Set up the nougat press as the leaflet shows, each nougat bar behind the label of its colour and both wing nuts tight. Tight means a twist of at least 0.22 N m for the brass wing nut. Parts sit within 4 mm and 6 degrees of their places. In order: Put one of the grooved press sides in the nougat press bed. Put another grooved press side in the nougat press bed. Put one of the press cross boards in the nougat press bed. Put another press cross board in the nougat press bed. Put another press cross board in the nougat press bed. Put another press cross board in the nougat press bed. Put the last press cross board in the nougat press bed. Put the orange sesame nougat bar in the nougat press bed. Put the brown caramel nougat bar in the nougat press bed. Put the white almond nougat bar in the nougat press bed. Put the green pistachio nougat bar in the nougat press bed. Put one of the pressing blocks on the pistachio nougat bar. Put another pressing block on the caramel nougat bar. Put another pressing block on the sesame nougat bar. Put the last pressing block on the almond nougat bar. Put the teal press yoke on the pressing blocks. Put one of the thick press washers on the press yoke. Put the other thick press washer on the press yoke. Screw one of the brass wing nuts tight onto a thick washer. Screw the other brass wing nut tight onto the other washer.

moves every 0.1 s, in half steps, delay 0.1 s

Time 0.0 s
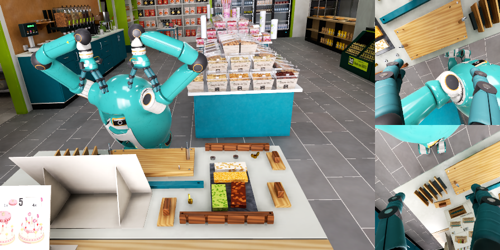C524 R384586565501600500589499454126t500425646i512574647m488574647e318555590 L445584553500600500411500546126t500575645i512426647m488426647e508563568

hold
R500496500e501504493 L500496500
R501484501e503506480 L501484501e501484504
R501470501499500501500e507500476 L501468504499500501500e503470506
R503456503e510488482 L501458504e503460503
R501446504e513478487 L501448501e499454501
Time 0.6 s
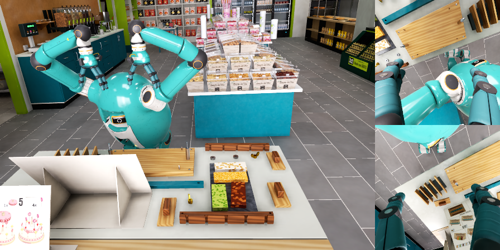C524 R384582566500600500589499454126t500425646i512574647m488574647e319555587 L446580554500600499411500546126t500575645i512426647m488426647e508560569

R500448503499500501500e511472494 L501448501e499452501
R501456501e508470497 L501454501497500500500e501454504
R501460501e506466503 L501460501e504456507
R501460501e504462507 L501462501e504454510
R501460501e504460510 L500460503e506450514
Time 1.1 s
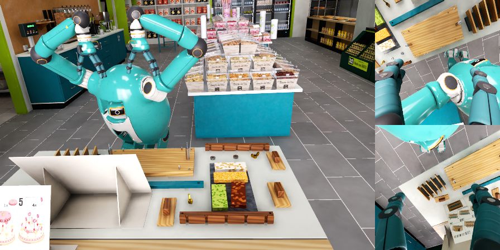C524 R385568567500600499589500454126t500425646i512574647m488574647e322547586 L446566554500600498411501546126t500575645i512426647m488426647e508547571

R501460501e504458513 L500460503e506448517
R499458501e504458518 L500458500e504446521
R499462499e504462518 L500462497e503446523
R499466499e506466517 L500466497e503444525
R497478494501500499500e503472520 L497476494e503444525
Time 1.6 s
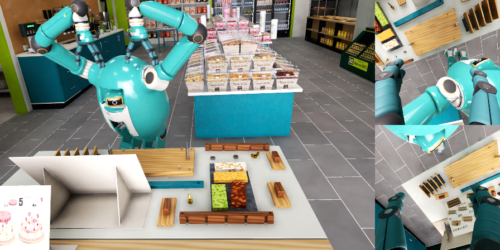C524 R385556567500600499589500454126t500425646i512574647m488574647e324535590 L446555555500600498411501546126t500575645i512426647m488426647e509532576

R496492493e499484516 L497490492503500500500e499456518
R496504493501500499500 L496502493e496482504
L497506494501500499500
R500500497
hold
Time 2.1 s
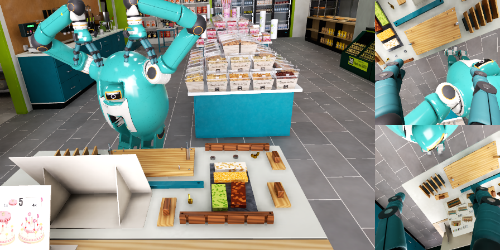C524 R384556565501600500589499454126t500425646i512574647m488574647e323533592 L445553553501600500412501547126t500575645i512426647m488426647e509523579

hold
R500498503500500500500 B500501500
R500498500 B499503501
B498506503
B497510504
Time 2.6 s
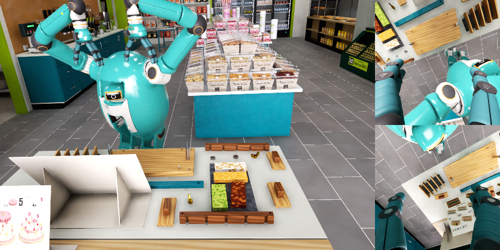C524 R385555565501600500589499454126t500425646i512574647m488574647e324532592 L446553553501600500411501546126t500575645i512426647m488426647e509524579

B495514505
B494517507
B494520508
B493523509
B492525510
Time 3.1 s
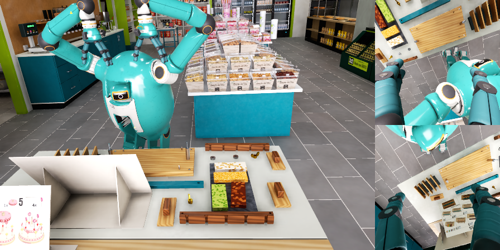C524 R396555563501600500590499456126t500425646i512574647m488574647e333532589 L458553553501600500410501544126t500575645i512426647m488426647e519524580

B491528511
B490530512
B489532513
B489534514
B489535515
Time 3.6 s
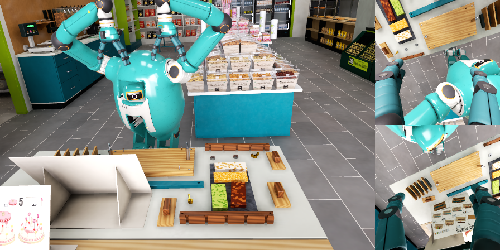C524 R417555560501600500592499460126t500425646i512574647m488574647e352532583 L479553552501600500408501540126t500575645i512426647m488426647e538524583

B488536515
B488537515
B487538515
B487538515
B488539515
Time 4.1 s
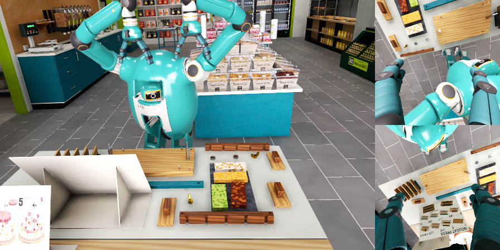C524 R443555558501600500594499466126t500425646i512574647m488574647e376532577 L505553554501600500406501535126t500575645i512426647m488426647e562524587

B488538515
B488537515
B488536515
B488535514
B489533513
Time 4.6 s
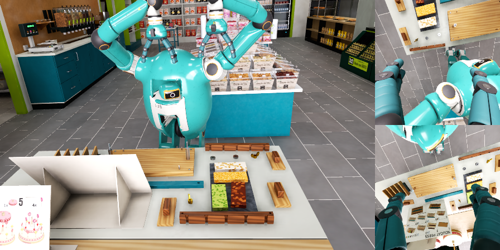C524 R466555557501600500596499471126t500425646i512574647m488574647e402532572 L529553556501600500404501530126t500575645i512426647m488426647e586524593

B490531513
B491529512
B491528511
B492525510
B493521509
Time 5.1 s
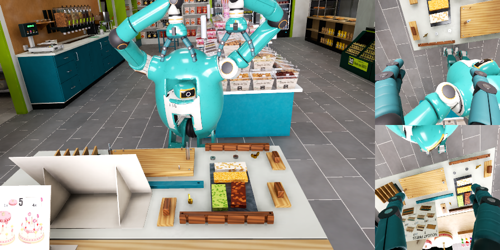C524 R489555557501600500597499476126t500425646i512574647m488574647e423532569 L552553559501600500403501525126t500575645i512426647m488426647e606524599

B494518507
B495516506
R497500500 B496513505
B497509504
B498505502
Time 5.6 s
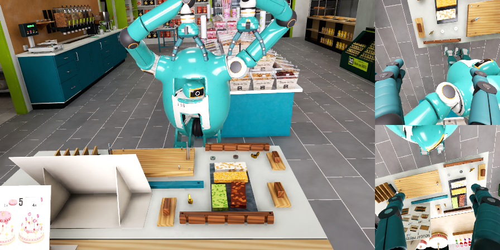C524 R501555558501600500598499478126t500425646i512574647m488574647e434532568 L563553562501600500403501522126t500575645i512426647m488426647e617524603

hold
hold
hold
hold
hold
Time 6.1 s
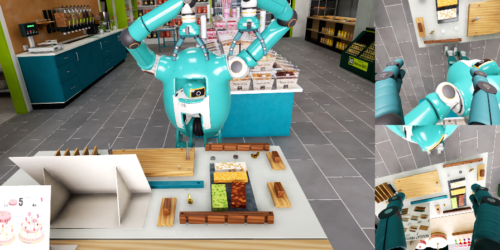C524 R501555558501600500598499478126t500425646i512574647m488574647e436532568 L564553562501600500402501522126t500575645i512426647m488426647e618524603

hold
hold
R511520500500490500500t500504500i500496500m500496500e501502499 L511508497500486500500t500496500i500504500m500504500
R524544499500478500500t500512500i500488500m500488500e503504497 L524516496500470500500t500488500i500512500m500512500
R538566499500466500500i500489500m500489500e507500499 L538524493500458500500t500488500i500512500m500512500
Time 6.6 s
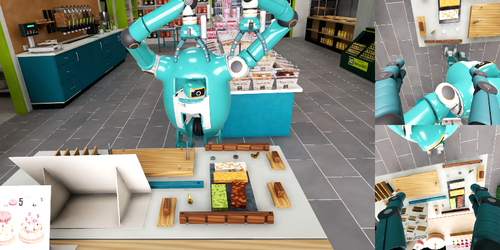C524 R503558558501600500599499484126t500428646i512571647m488571647e436532568 L565554562501600500401501515126t500572646i512429647m488429647e619524604

R547580499501460499500t500510499i500490499m500490499e516498499 L545530492500448500500t500490500i500511500m500511500
R548588497501456499500t500507499i500490499m500490499e523520486 L547532490500442500500t500493500i500511500m500511500e531534511
R548592497501454499500t500506500i500489500m500489500e533542473 L550532490499440499500t500495500i500511500m500511500e518516538
R550592499501454499500t500506500i500488500m500488500 L551532492499440499500t500495500i500511500m500511500e514510545
R550588499501454499500t500507500i500487500m500487500 L551532492497440500500t500494500i500511500m500511500e510508547
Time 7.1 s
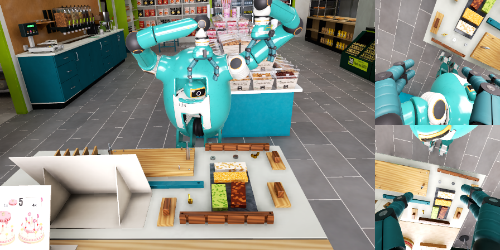C524 R516581557501600502597499523092t500443645i512552647m488552647e441537565 L578562559500600499407500464092t500558646i512448647m488448647e627532606

R551592497501454499500t500508500i500488500m500488500 L551534492500440500500t500492500i500511500m500511500e503502548
R551592497500456497500t500508500i500488500m500488500 L551534492500440500500t500491500i500511500m500511500e498500544
R550590499499456499500t500508500i500490500m500490500 L550532490499442499500t500491500i500512500m500512500
R550592499500454497500t500509500i500495500m500495500 L551532492499440499500t500491500i500505500m500505500e494498537
R550590499501454499500t500509500i500496500m500496500 L551532492499440499500t500491500i500505500m500505500e500508525
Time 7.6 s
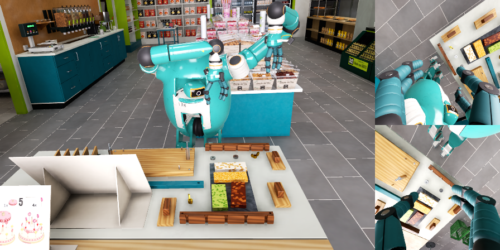C524 R530606557501600503578498562063t500454645i512535647m488535647e453552559 L592571557500600499442499419064t500546646i512465647m488465647e627533619

R551590497501456499500t500511500 L550532493499442499500t500491500e504512521
R551590497500456497500t500507499i500492499m500492499 L551532495500442500500t500497499i500504499m500504499e507514518
R550590499500454497500t500502500i500499500m500499500 L550532496500440500500t500486497i500512497m500512497e510516516
R548592497500454497500t500506499i500496499m500496499 L550534496499440499500t500497499i500502499m500502499e507514516
R547590499500456497500t500502500i500503500m500503500 L551532497499442499500t500487498i500507499m500507499e506512517
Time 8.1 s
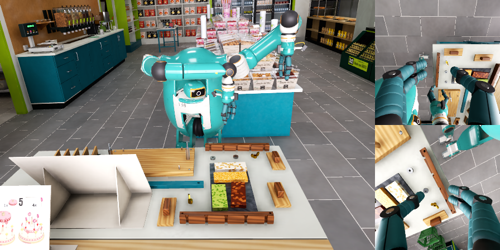C524 R544632557501600505544496589047t500465645i512530646m488530646e467569558 L606580555501600499496499400041t500531645i512473645m488473645e628536624

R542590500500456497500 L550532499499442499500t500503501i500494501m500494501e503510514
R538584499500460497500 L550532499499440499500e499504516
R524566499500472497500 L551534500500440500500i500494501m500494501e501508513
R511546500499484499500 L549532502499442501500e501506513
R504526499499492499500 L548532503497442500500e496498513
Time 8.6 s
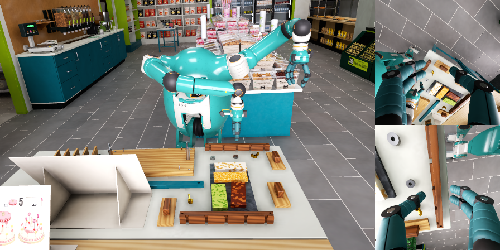C524 R553653556501600506512494599047t500468645i512532646m488532646e479583562 L620590555501600499550498414047t500533645i512469646m488469646e629539629

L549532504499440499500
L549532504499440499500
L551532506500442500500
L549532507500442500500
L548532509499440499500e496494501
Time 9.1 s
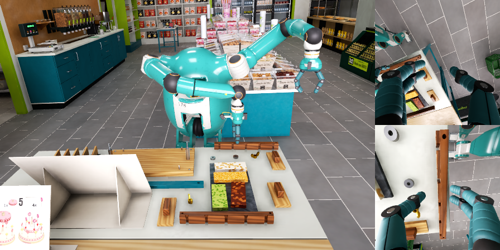C524 R553655556501600505510495599047t500468645i512532646m488532646e479584562 L633599556501600499589498455048t500533645i512468646m488468646e627537631

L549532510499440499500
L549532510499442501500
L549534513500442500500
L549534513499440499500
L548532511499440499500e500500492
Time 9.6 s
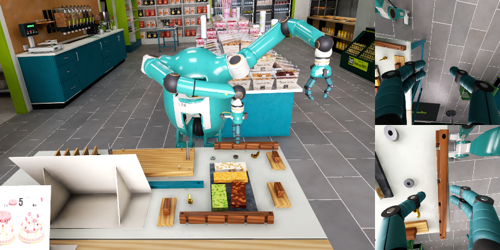C524 R553655556501600505510495599047t500468645i512532646m488532646e479584562 L647608559502600499599499510048t500533645i512468646m488468646e626535630

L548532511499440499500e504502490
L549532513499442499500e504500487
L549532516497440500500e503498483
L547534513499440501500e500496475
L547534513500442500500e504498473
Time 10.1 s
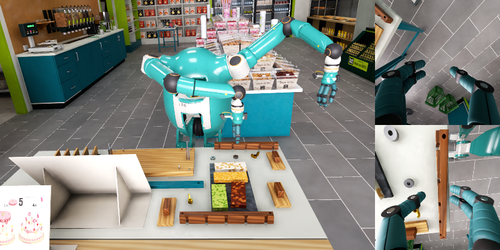C524 R553655556501600505510495599047t500468645i512532646m488532646e479584562 L660617562501600499577500563048t500533645i512468646m488468646e627534626

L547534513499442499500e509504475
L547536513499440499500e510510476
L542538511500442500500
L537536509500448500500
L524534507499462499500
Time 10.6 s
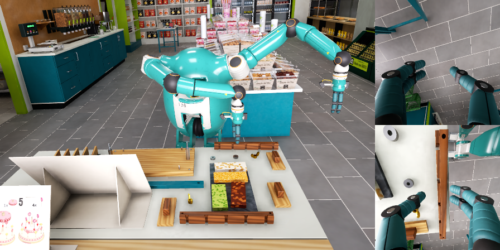C524 R554655556501600505510495599047t500468645i512532646m488532646e479585562 L673627565501600500532500595048t500533645i512468646m488468646e629536619

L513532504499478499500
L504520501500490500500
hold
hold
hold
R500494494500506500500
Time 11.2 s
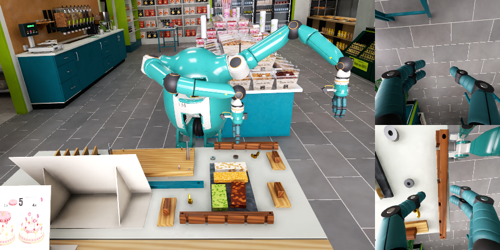C524 R553655556501600505510495599047t500468645i512532646m488532646e479584562 L675633566501600500517500599048t500533645i512468646m488468646e631538615

R500486489500514500500
R499480482500520500500
R499480479500522500500
R499480479500516500500
R499482482500508500500
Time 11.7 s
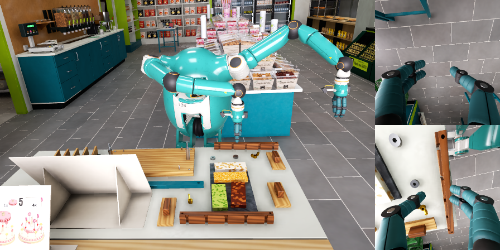C524 R553652553502600505523495597047t500468645i512532646m488532646e479583562 L675632566501600500517500598048t500533645i512468646m488468646e631538615

R499488490500504500500
hold
R500500500
hold
B500500501
B501499511
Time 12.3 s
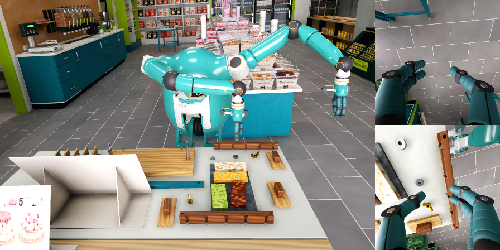C524 R553649550502600505527495596047t500468645i512532646m488532646e479582562 L675632566501600500517500598048t500533645i512468646m488468646e631538615

B502499528
B502498544
B502498550
B502498545
B502499530
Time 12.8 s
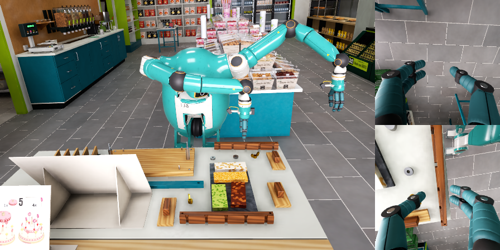C524 R563649557502600505514495599047t500468645i512532646m488532646e487582558 L682632589501600500504500600048t500533645i512468646m488468646e631538629

hold
hold
hold
hold
hold
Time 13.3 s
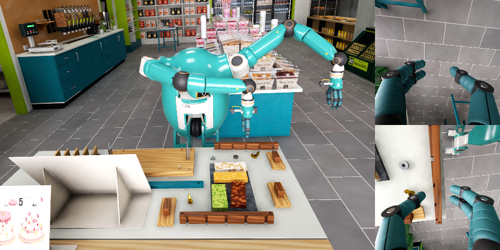C524 R565649558501600505510495599047t500468645i512532646m488532646e490582557 L683632594501600500501500600048t500533645i512468646m488468646e631538635

hold
R500514500t500501500i500499500m500499500
R499528501t500504500i500496500m500496500
R499542501499500501500
R500548503t500504500i500496500m500496500
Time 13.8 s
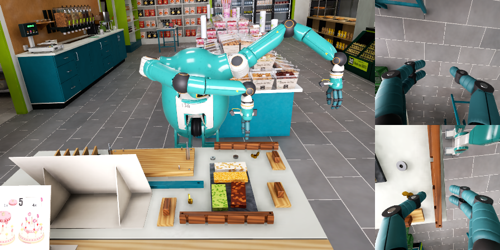C524 R565653559501600505510495599043t500470645i512530646m488530646e490583557 L683632594501600500501500600048t500533645i512468646m488468646e631538635

R500550503t500504500i500496500m500496500
R499544499t500504500i500496500m500496500
R500534500t500504500i500496500m500496500
R500524500t500504501i500496501m500496501
R500512500t500504501i500496501m500496501
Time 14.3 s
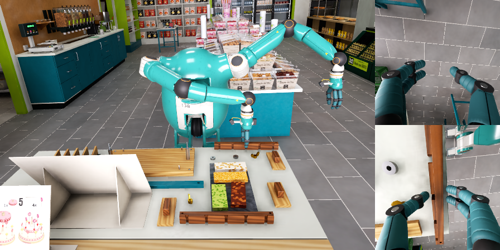C524 R565665559501600505510495599031t500476645i512524646m488524646e491590559 L683632594501600500501500600048t500533645i512468646m488468646e631538635

R500504500t500504500i500496500m500496500
Rt500506500i500494500m500494500
Rt500506500i500494500m500494500
Rt500505500i500495500m500495500
R500498500t500502499i500499499m500499499
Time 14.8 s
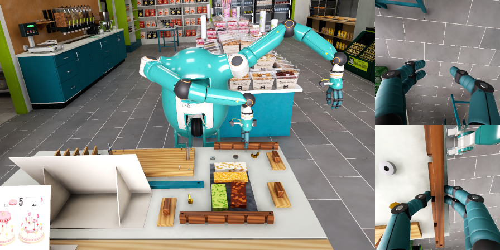C524 R565666559501600505510495599019t500482646i512518647m488518647e491591559 L683632594501600500501500600048t500533645i512468646m488468646e631538635

R500494500t500514494i500490496m500490496
R499486499t500526486i500480491m500480491
R490472499t500533480i500473487m500474487
R476462499m500474488e475470477
R445462498t500530483
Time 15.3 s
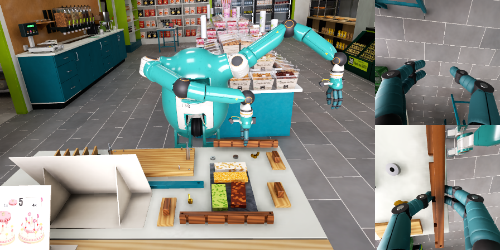C524 R563662559501600505510495599015t500485644i512517646m488517646e490590558 L683633594501600500501500600048t500533645i512468646m488468646e631538635

R418470497
R402478495500498500500
R397482495
R394486495501498501500e401480471
R395490497e402480478
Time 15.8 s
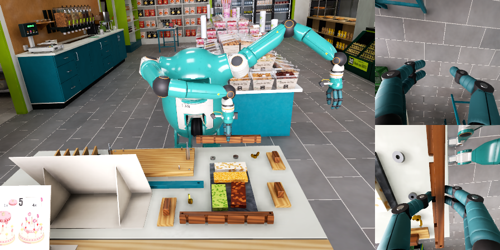C524 R539655557501600504509496599014t500485644i512517646m488517646e468583547 L683632594501600500501500600048t500533645i512468646m488468646e631538635

R398490497
R395492497501498501500
R397490495
R397490495
R397490495
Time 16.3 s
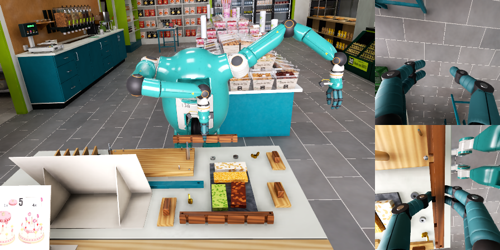C524 R511652556501600504508496600014t500485644i512517646m488517646e440579543 L683632594501600500501500600048t500533645i512468646m488468646e631538635

R397490495501498501500
R397490495e399478529
R397490495e401476539
R398492497501498501500e402480546
R397492495e405480555
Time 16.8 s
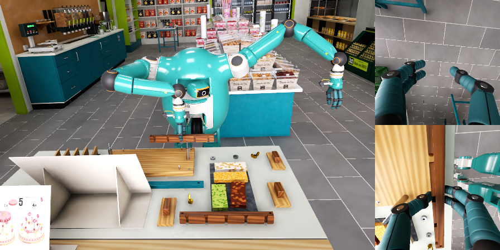C524 R482649554501600504507496600014t500485644i512517646m488517646e411574550 L683632594501600500501500600048t500533645i512468646m488468646e631538635

R397494495e408482563
R398494497e415480570
R401498497500498500500
R410506497
R438516497
